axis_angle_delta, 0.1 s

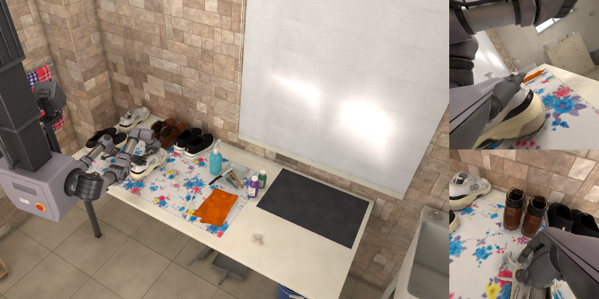R 709 -89 835, -12 37 -92, 95 -24 -21, 3, tips 15 34 124, 22 60 126, 5 43 74, -11 40 66, -27 37 59. L 552 -58 787, -13 -49 -86, -5 87 -48, 32, tips 56 -104 74, 31 -149 89, 5 -153 102, -20 -145 97, -45 -127 78. Base. Camera -801 -1124 2333, 73 25 -64, 35 -94 2

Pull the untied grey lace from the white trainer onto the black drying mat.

right position: -0.2 0.0 -1.2; rotation: -0.31 0.86 -0.41 0.1; gripper: 0.3; thumb: 0.0 0.0 0.0; index: 0.0 0.0 0.0; middle: 0.0 0.0 -0.1; ring: 0.0 0.0 -0.1; little: 0.0 0.0 -0.1
left position: -0.7 0.1 -1.4; rotation: 0.88 0.45 -0.14 3.6; gripper: 2.9; thumb: -0.5 -0.2 0.0; index: -0.8 0.3 0.1; middle: 0.0 0.0 0.0; ring: 0.9 1.6 1.5; little: 0.2 -0.1 -0.4
base: 0.0 0.0 0.0
